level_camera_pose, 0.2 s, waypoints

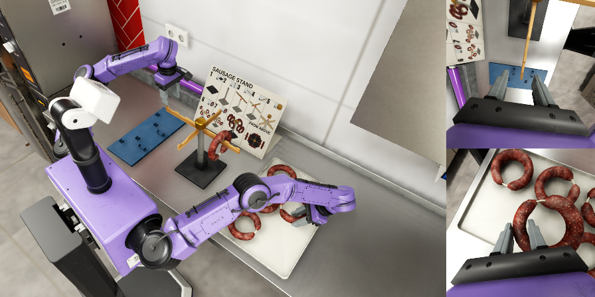R 306 1015 556, -52 85 9, 6 -7 100, 32. L -177 777 946, 0 100 0, -63 0 -78, 50. Base. Camera 1104, 3 75 66, 100 -4 0
R577754389448585509506493600032 L456694487500600500437500422050 B500500500

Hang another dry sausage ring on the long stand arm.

R574745392451587505488488598001
